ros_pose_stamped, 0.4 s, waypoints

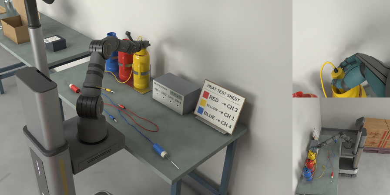R 649 342 292, 44 80 -40, 88 -48 0, 25, tips 13 20 104, 18 57 105, 3 58 105. Base. Camera -561 -1078 1083, 56 64 -53, 75 -66 1
pose: {position: {x: 0.6489, y: 0.3418, z: 0.2916}, orientation: {x: -0.720, y: -0.425, z: -0.473, w: 0.279}}
gripper: {position: 0.0251}
thumb: {thumb_x: 0.0132, thumb_y: 0.0202, thumb_z: 0.1043}
index: {index_x: 0.0181, index_y: 0.0574, index_z: 0.1050}
middle: {middle_x: 0.0032, middle_y: 0.0584, middle_z: 0.1050}
base: {forward: 0.0000, left: 0.0000, turn_left: 0.000}

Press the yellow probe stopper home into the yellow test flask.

pose: {position: {x: 0.6484, y: 0.3426, z: 0.2725}, orientation: {x: -0.721, y: -0.425, z: -0.471, w: 0.278}}
gripper: {position: 0.0095}
thumb: {thumb_x: 0.0173, thumb_y: 0.0577, thumb_z: 0.0868}
index: {index_x: 0.0169, index_y: 0.0319, index_z: 0.0950}
middle: {middle_x: 0.0043, middle_y: 0.0449, middle_z: 0.1000}
